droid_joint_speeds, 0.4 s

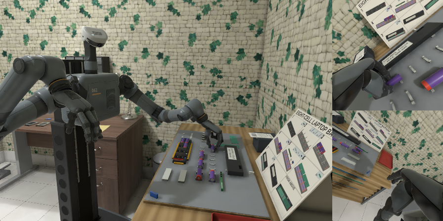R joints -13 66 50 119 -102 96 -172, 399 -404 237, 0 -1 -100, 100 -1 0, 96, tips 17 -13 122, 29 106 123, 6 107 125, -18 107 121. L joints 34 33 -31 98 17 -86 54, 655 197 35, 0 0 -100, -97 -26 0, 12, tips 16 -34 124, 25 -62 125, 6 -63 124, -13 -40 62. Torso joints 602. Base. Camera 922 -881 461, -43 87 -22, 89 45 2

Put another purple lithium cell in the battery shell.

[0.00, 0.00, 0.01, 0.00, 0.00, 0.01, 0.00, 0.00, 0.000, 0.000, 0.000, 0.000, 0.000, 0.000, 0.000, 0.000, 0.000, 0.000, 0.000, 0.000, 0.05, 0.08, 0.11, 0.15, 0.23, -0.06, -0.27, 1.00, 0.000, 0.000, 0.000, 0.000, 0.000, 0.000, 0.000, 0.000, 0.000, 0.000, -0.001, -0.008, 0.000, 0.000, 0.000, 0.000]
